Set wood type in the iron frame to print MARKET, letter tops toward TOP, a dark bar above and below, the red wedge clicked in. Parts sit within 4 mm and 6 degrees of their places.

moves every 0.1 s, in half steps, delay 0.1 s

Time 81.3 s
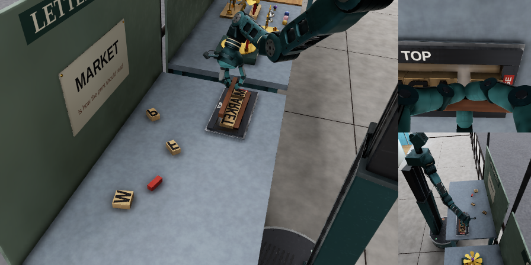C540 R537693543510599498571494570011t500492647i508505647m479512653e566626496

hold
R511494495
hold
hold
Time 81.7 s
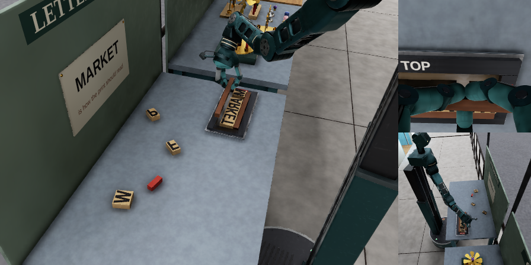C540 R536693544510599497571495570011t500492647i508505647m479512653e566626497

hold
hold
R500502500
R502508501497500503500
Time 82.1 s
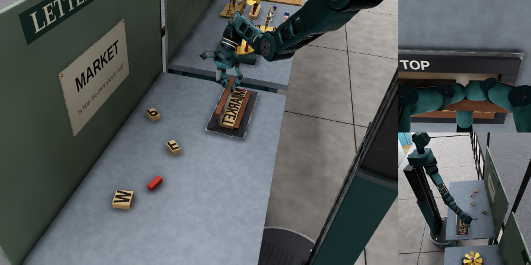C540 R535693544510599497571495570011t500492647i508505647m479512653e566625497

R500516502495502505500
R499524504497502505500
R497530503
R498528500
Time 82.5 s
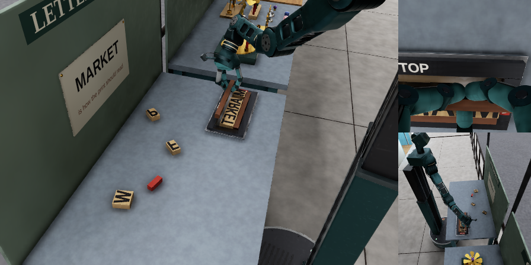C540 R536697545508600495572498569011t500492647i508505647m479512653e565622500

R500524498
R505516497
R508508498500498500500
R507504496
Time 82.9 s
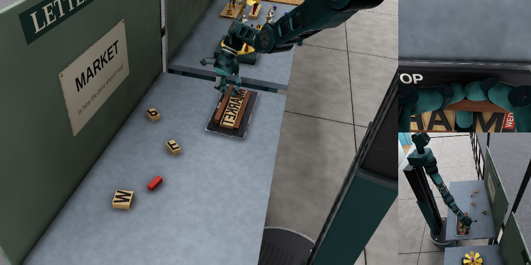C540 R536702544508600495572498569011t500492647i508505647m479512653e565621501

hold
R501502498504500499500
R500504498508500498500
R499504496t500505497i488493492m527484484
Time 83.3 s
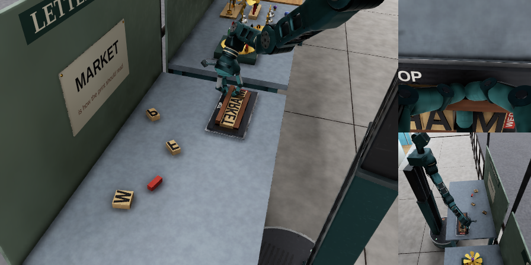C540 R537702544508600497571496570011t500492647i508505647m479512653e566624498

R499502496504500499500t500507496i485492490m530483482
R499502496t500505497i488493492m527484484
R499504494502500500500t500504498i490494493m525485485
R499504496500500500500
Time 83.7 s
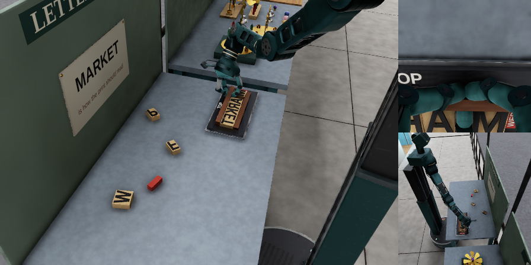C540 R536703543509600500571494570011t500492646i508505647m479512653e566626496

R500506498498500500500
R500508502496500501500
R500512502494500501500t500505497i488493492m527484484
R500512502t500507496i486492490m530483482
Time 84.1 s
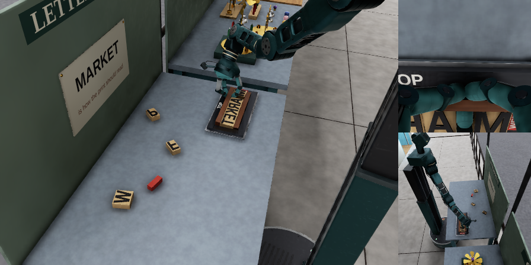C540 R536703543509600498571495570011t500492646i508504647m479512653e565623499

Rt500509495i483490488m533481479
Rt500510494i482490486m534480477
hold
R500500500i483490487
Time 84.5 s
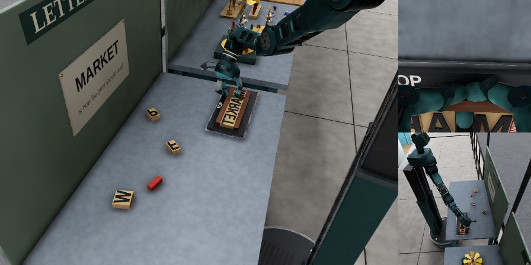C540 R537704543508600497571496570010t500493646i507504647m478512653e565623500

hold
hold
hold
hold
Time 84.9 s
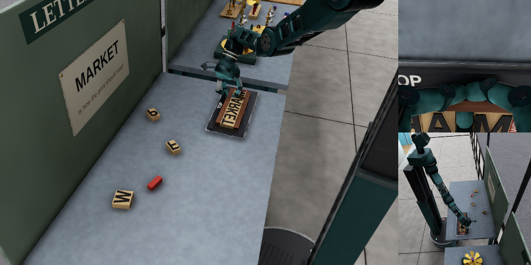C540 R537704543508600497571496570010t500493646i507504647m479512653e566623499

hold
R500500500
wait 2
Rt500506496i486492490m530482481
R498504500t500495501i498499498m517490491
Rt500483505i512507504m503498498
Rt500480507i516509506m498501500
R496504501t500479507i519511506
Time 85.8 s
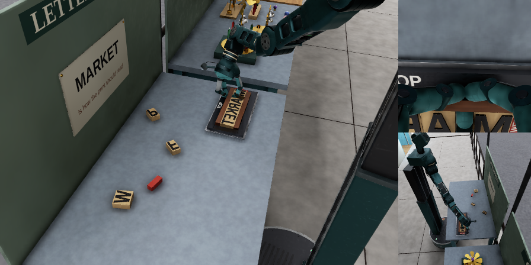C540 R537704543508600497571496570017t500487647i510506647m478513653e565623500

Rt500480507i517510506m498501500
Rt500481506i516509505
Rt500482505i515509505m499501499
R497512497t500482505i515508505
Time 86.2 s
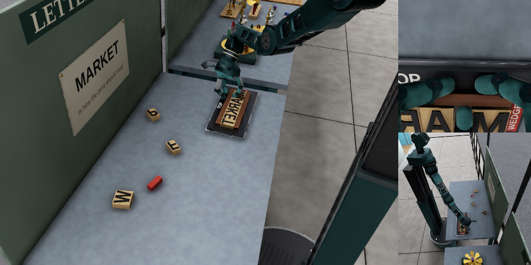C540 R537703544508600497571496570033t500477650i520512650m476514653e565622500

R497512497t500483505i514508505
R497510497t500492503i507504503m501499499
R497508497t500502500i496498499m508496498
R498506499t500509497i489494496m513492495
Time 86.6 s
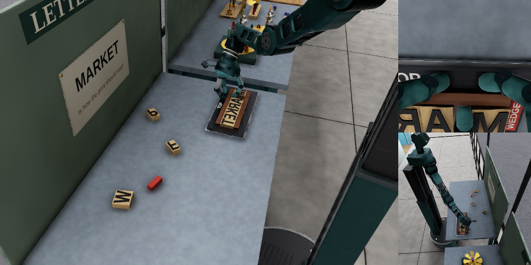C540 R537703544507600497571497570037t500473652i523513652m476514652e566623500

R500502498t500510497i487493495m513492495
R500500498t500504499i496498499m506497498
Rt500493503i509505504m495503503
Rm492504503
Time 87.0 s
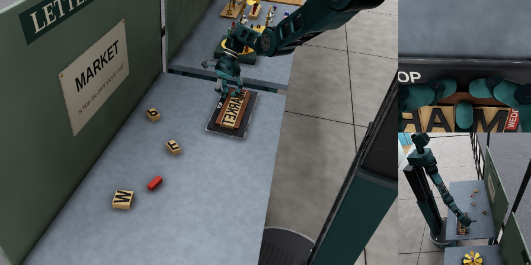C540 R537703544508600497571496570021t500480650i514508649m482510650e566623499

Rm492505503
Rm494503502
Ri503502501m499500501
R500496500t500497501m502499500
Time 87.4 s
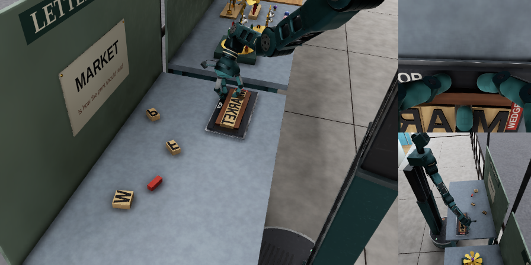C540 R536703543508600497571496570037t500474652i521512652m474515653e566623499

R500474498i504502501m503499499
R494454491t500499500
R476454458500496502500i501500500
R458466424500492502500t500498500i502501500m498501500
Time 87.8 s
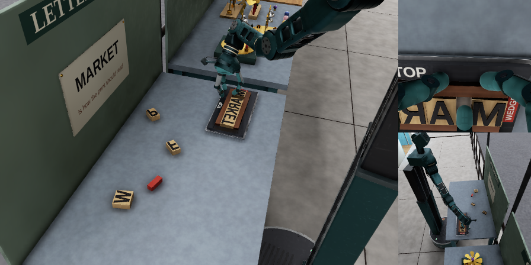C540 R535697542508600497571496570039t500472653i525514653m476514653e566628494

R443484396500488502500t500492500i506504500m493504500
R434498384500484502500t500487500i511506500m488507500
R431506379499482502500t500488500i511506500m489506500
R431508381499480502500
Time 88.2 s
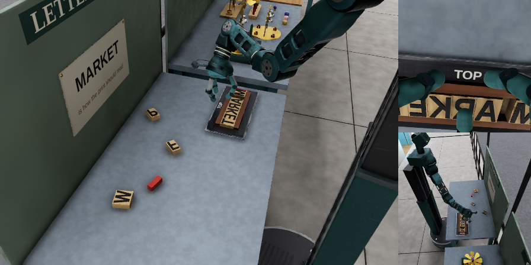C540 R524694521507600499564497577058t500462653i532519653m468519653e564638477

R431506383499478502500
R431506383500476502500
R431506381501476504500
R433506382499474504500
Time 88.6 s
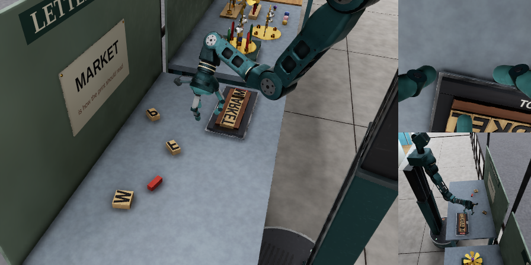C540 R509695496506600500551497586069t500457653i537521653m463521653e562642464

R431504383499474504500
R431504383499474502500
R431506383499474502500
R431506383497472505500
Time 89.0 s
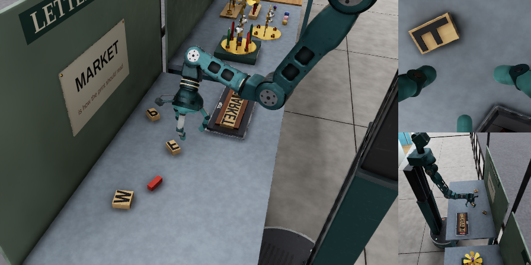C540 R496696472504600501534498594069t500457653i537522653m463521653e557642456

R431506383497474505500
R430504383497476505500
R431504383499478504500
R435504388499480504500
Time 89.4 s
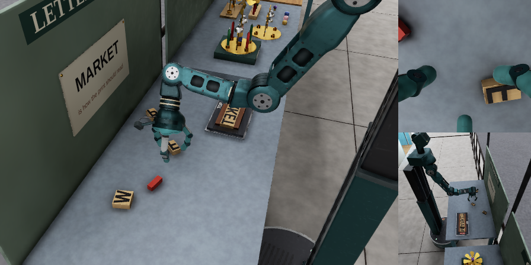C540 R481697447501600501517499599069t500457653i537522653m463521653e547638449

R446504410499486502500
R460502435499490502500
R480500468
hold
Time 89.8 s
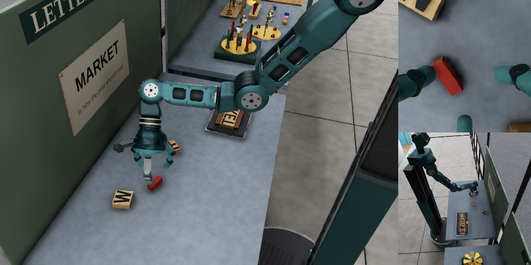C540 R471698430500600501507499600069t500457653i537522653m463521653e538633444

hold
R500500502498500500500
hold
hold
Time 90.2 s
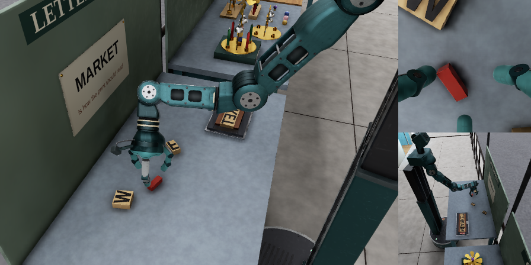C540 R471698429500600500507500600069t500457653i537522653m463521653e538633444

hold
R500502500
R500516502
R499530502t500504500i497498500m503498500
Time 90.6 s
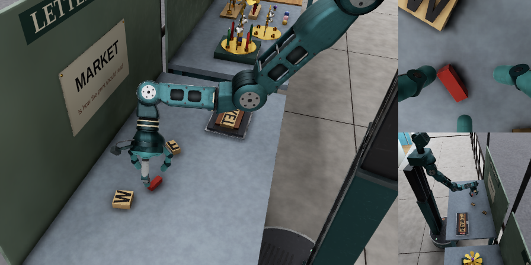C540 R471698429500600500507500600069t500457653i537522653m463521653e538633444

R498536500t500509500i492496500m508496500
R500532500t500513500i489494500m511494500
R500518500t500505500i496497500m504498500
Rt500504498i496497498m506496498
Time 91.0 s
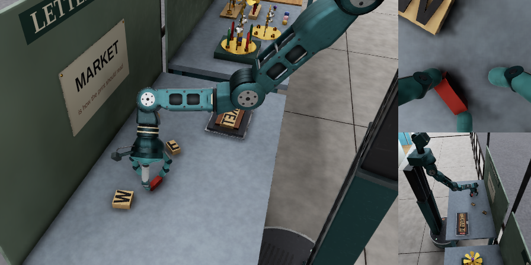C540 R471705429500600500507500600054t500465653i529517653m468518653e537632444

R500502500t500508496i492496496m512493495
Rt500512496i489493495m516491494
hold
R500500500m514492495
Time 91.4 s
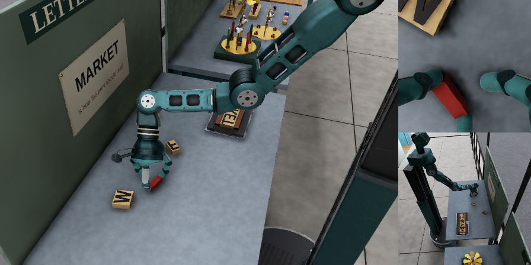C540 R471705429500600500507500600046t500465652i520512649m469518652e536632444

Ri499499500
hold
hold
R503466503
R507436513500504500500
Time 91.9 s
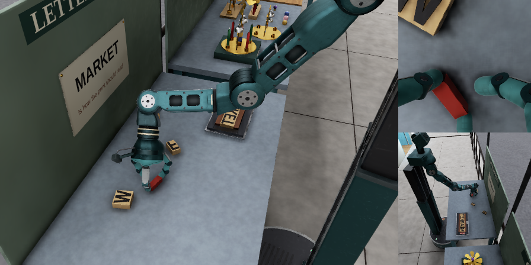C540 R471705429500600500507500600044t500465652i518510648m469518652e537633444

R526428541500510500500
R550442573500518498500
R567468601500526498500
R577492618501534498500
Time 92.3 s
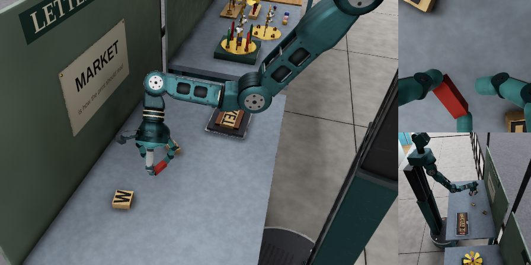C540 R477692440499600500515501599044t500465652i518510648m469518652e548639449

R581504625501538498500
R580506623500538500500
R580506623500540500500
R580506623501542498500
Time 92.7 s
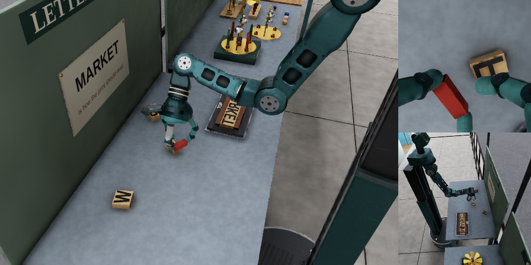C540 R493692465499600499541501591044t500465652i518510648m469518652e562644455

R580506623501544498500
R580506623502544500500
R580506623502542500500
R579506625501542498500
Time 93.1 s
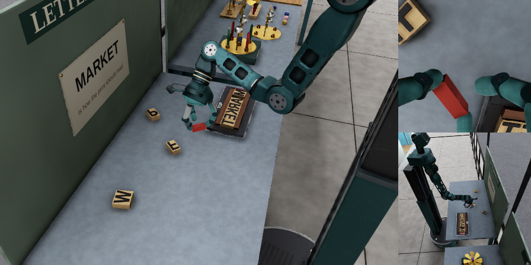C540 R510693490499600499567501575044t500465652i518510648m469518652e570645459

R579506625501542498500
R581506625502540500500
R581504625502536500500
R581504625502534500500
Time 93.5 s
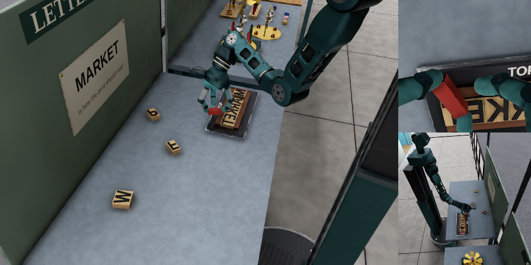C540 R526694516499600500585501553044t500465652i518510648m469518652e573643469

R578504623501532498500
R578506623501528498500
R579504625502526500500
R577504620502524500500
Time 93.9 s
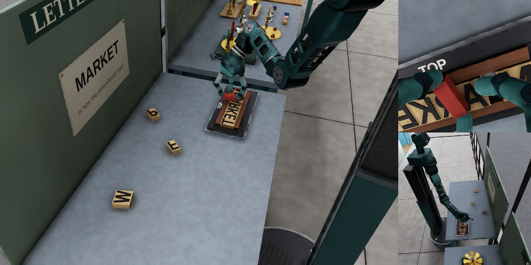C540 R542695541500600500594500533044t500465652i518510648m469518652e576635486

R564502596502518500500
R545502568502512500500
R522502534
R507500511
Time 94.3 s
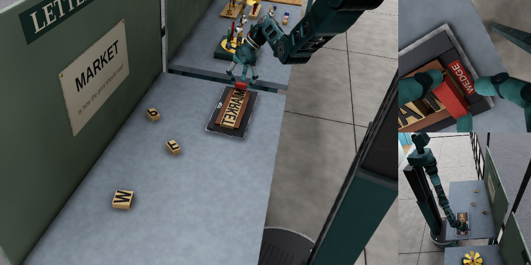C540 R554696560500600500598500522044t500465652i518510648m469518652e579626499

hold
hold
hold
hold
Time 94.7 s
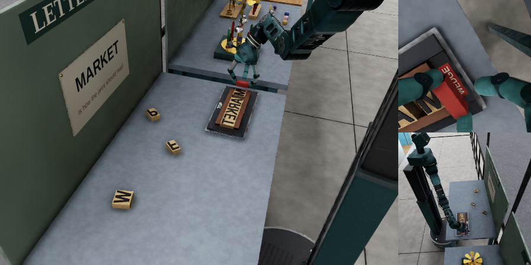C540 R554696560500600501598500522044t500465652i518510648m469518652e579626499

R499512502494500501500
R499520502491500504500
R499518502493500504500
R500512500
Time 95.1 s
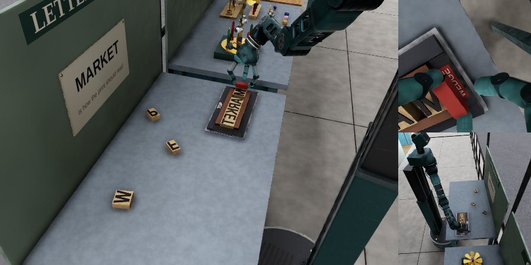C540 R554698560498600496598502522044t500465652i518510648m469518652e579622504

R499506494
R497502488
R496500484
R494502485
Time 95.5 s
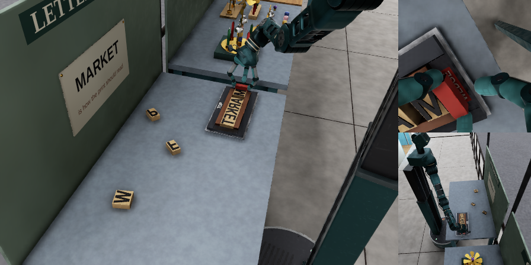C540 R553700559498600496598503522044t500465652i518510648m469518652e579624502

R495504487
R495508487
R495506487
R495504489
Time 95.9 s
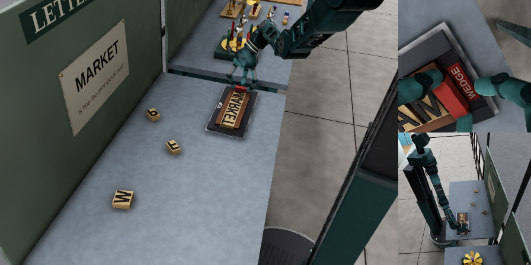C540 R552701556498600496598503522044t500465652i518510648m469518652e579627499

R498502492
hold
R500502500
R500502502t500508498m511494497
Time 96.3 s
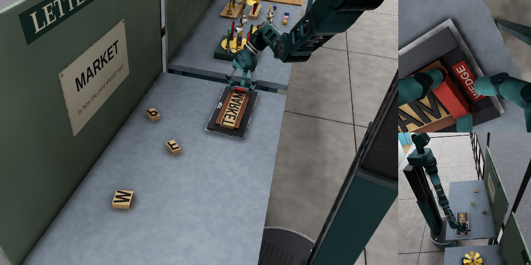C540 R552701555498600496598503522044t500465652i518510648m469518652e579627498

Rt500503499m504498499
Rt500499500m499500500
Rt500499500i501501500
Rt500499500i502501500m499501500
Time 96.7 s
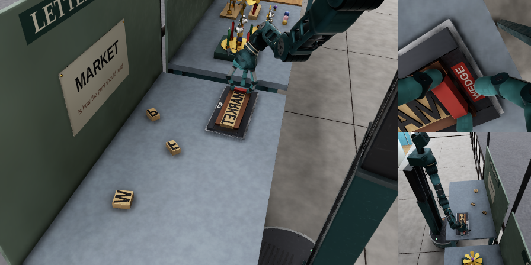C540 R552701555498600496598503522046t500463652i518510648m468518652e579627498

Rt500498500i503502500m498501500
Rt500494500i508505502m495503500
R500500500t500493500i514508503m493504500
Rt500496500i513508503m493504500
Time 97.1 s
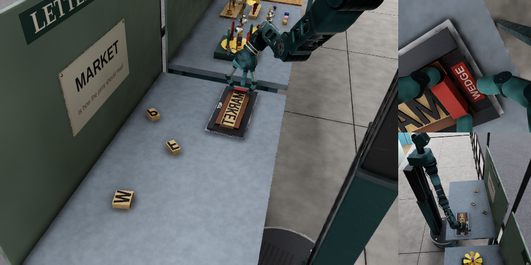C540 R552701555498600496598503522056t500459653i524514649m465520652e579627498

Rt500499500i510506502
Rt500501500m499500500
Ri503502501
R500498500m501499500
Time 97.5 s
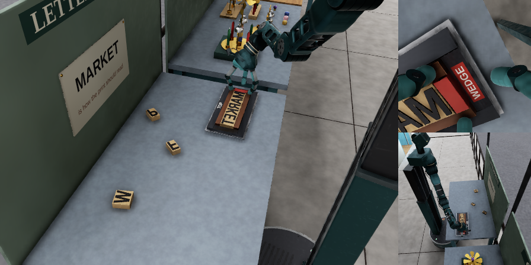C540 R552701555498600496598503522070t500457652i536521652m460523652e579627498

R500496500
Rm502499500
Rm502499500
hold
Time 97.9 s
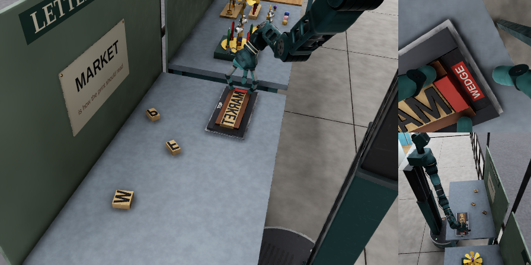C540 R552701555498600496598503522069t500457652i537521652m462522652e579627498

hold
R519488495
R537478491
R545488490
R541506490
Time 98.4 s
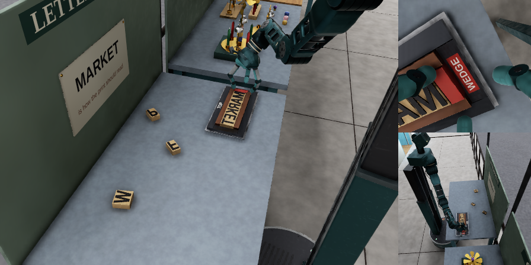C540 R557698554498600496598503522069t500457652i537521652m462522652e582630495

R527518494
R510518498
R500514500
R498514500
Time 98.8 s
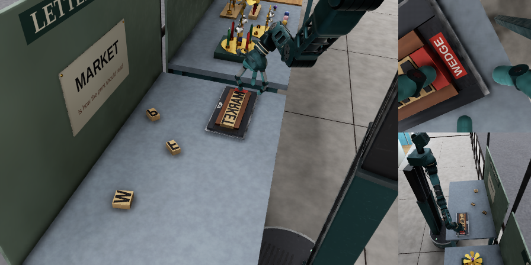C540 R561701553498600496598503522069t500458652i537521652m462522652e583630495

R500518500
R500522500
Rt500499501
R500520500t500498501
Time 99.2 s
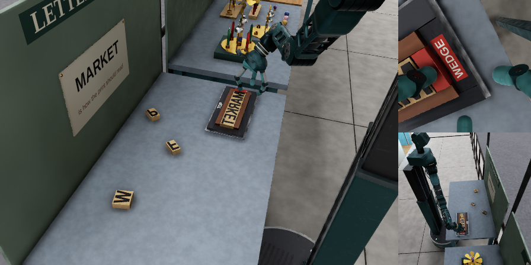C540 R561701553496600496597505522068t500459651i537521652m462522652e584629496

Rt500498502
Rt500497502
R500514500
R500496500
R499472502t500497502
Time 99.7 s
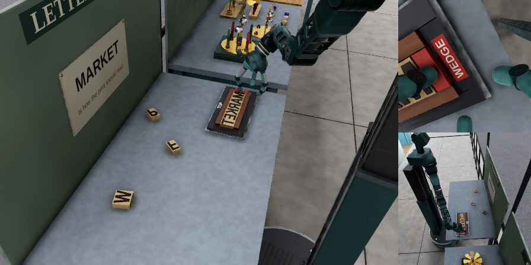C540 R562701553495600496597505522069t500458652i537521652m462522652e584630495

R503444512
R512424526t500498499i503502500m498501500
R529414547t500494499i507504500m494503500
R539412563
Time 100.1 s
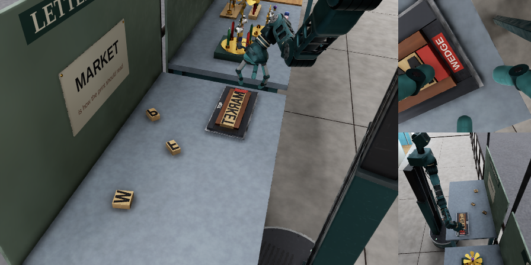C540 R563689557498600496598503522073t500454653i538522652m462522652e584627499

R537426561
R527448547
R514472523
hold
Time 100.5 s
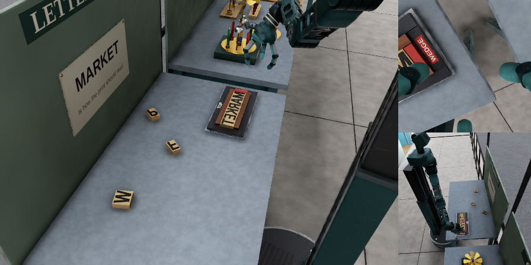C540 R570676568498600496598503522083t500450653i543525652m457525652e587617508

R500498498
hold
hold
hold
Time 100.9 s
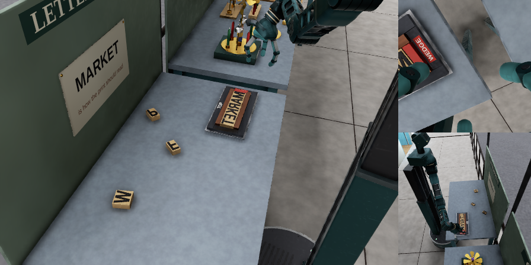C540 R570675568498600496598503522083t500450653i543525652m457525652e587617509

hold
hold
hold
R500500498
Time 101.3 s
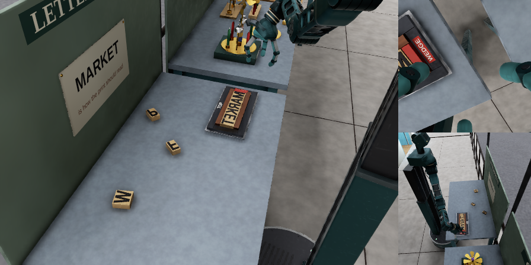C540 R570675568498600496598503522083t500450653i543525652m457525652e587617508

hold
hold
hold
hold
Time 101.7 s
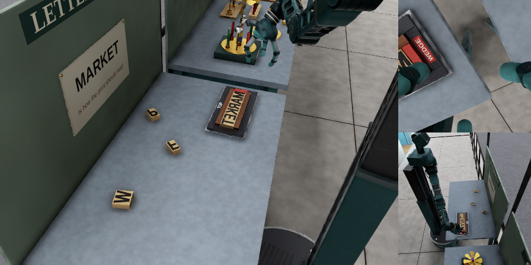C540 R570675568498600496598503522083t500450653i543525652m457525652e587617508

hold
hold
hold
hold
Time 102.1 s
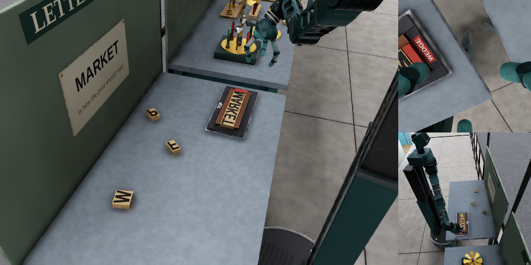C540 R570675568498600496598503522083t500450653i543525652m457525652e587617508

hold
